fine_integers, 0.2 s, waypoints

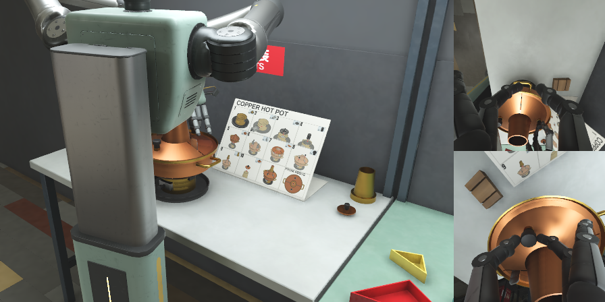R 449 54 223, 0 1 -100, -67 -74 0, 27, tips 0 -24 144, 23 87 141, 0 20 146, -23 94 137. L 461 328 324, 1 0 -100, 96 -29 1, 21, tips 0 20 145, 23 -102 129, 0 -19 146, -23 -103 129. Base. Camera -834 -577 748, 85 33 -40, 37 -93 1
44884,5432,22318,-29289,11215,29,2655,0,-2433,14438,2303,8674,14143,0,1991,14569,-2303,9389,13658,46097,32849,32428,25170,18652,73,2141,0,2039,14534,2303,-10249,12903,0,-1872,14642,-2303,-10257,12926,0,0,0

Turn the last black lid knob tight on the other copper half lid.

44946,5415,22333,-30975,5018,60,2706,0,-2522,14446,2303,9120,13822,0,1991,14469,-2303,9426,13647,46127,32858,32411,25180,18658,77,2169,0,2031,14541,2303,-10230,12920,0,-1904,14575,-2303,-10254,12939,-6,17,3
